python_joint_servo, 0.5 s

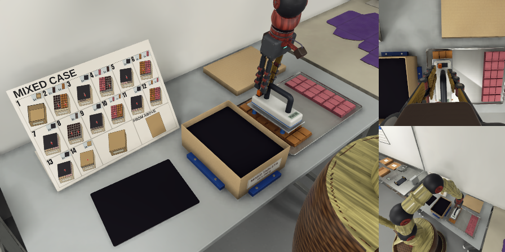R joints 20 16 41 93 6 24 -26, 547 -175 134, 10 0 -99, 3 -100 0, 32. Torso joints 367. Base. Camera -6 545 778, 58 -43 -69, -60 -80 -1
arm.servo_j([0.348, 0.281, 0.713, 1.627, 0.098, 0.422, -0.461])
arm.gripper.move(0.032)
torso.move(0.367)
base.move(0.000, 0.000, 0.000)

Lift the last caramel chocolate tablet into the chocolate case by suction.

arm.servo_j([0.366, 0.231, 0.705, 1.696, -0.003, 0.513, -0.389])
